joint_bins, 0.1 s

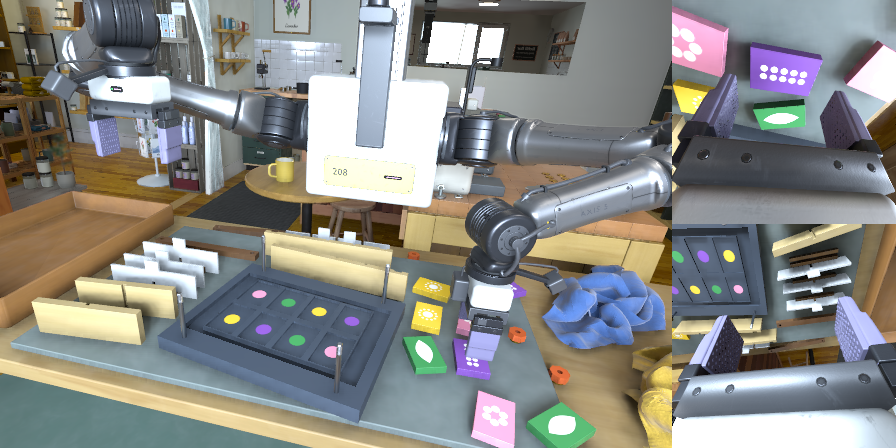R joints 117 57 -94 108 -70 103 -127, 460 -300 311, 0 0 -100, 0 -100 0, 94. L joints 106 51 -119 123 89 -71 -18, 426 229 73, 0 0 -100, 100 3 0, 84. Torso joints 420. Base. Camera 967 102 454, -90 -17 -39, -21 98 6

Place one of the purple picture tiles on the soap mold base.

128 128 128 128 128 128 128 255 127 128 128 128 126 129 128 228 128 128 128 128
